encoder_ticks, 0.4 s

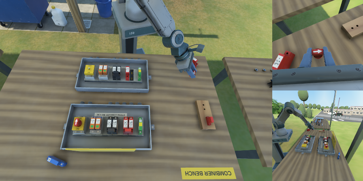R joints 42 48 55 119 60 -1 62, 597 131 63, 46 54 -70, 76 -64 0, 28. Torso joints 503. Base. Camera 862 -293 606, -42 18 -89, 31 95 5
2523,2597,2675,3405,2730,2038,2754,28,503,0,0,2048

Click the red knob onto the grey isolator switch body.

2731,2675,2889,3537,2652,1713,2952,0,503,0,0,2048
